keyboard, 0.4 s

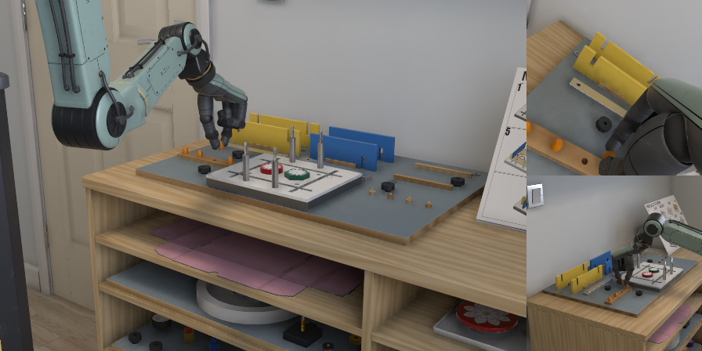R -96 421 1568, 0 100 0, 68 0 73, 0, tips 19 43 148, 22 70 150, 8 53 80, -13 49 71. Base. Camera 495, 0 31 95, 100 0 0

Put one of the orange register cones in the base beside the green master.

> d58 r26 s40 e27 middle 0 1 -2 ring 0 1 -2
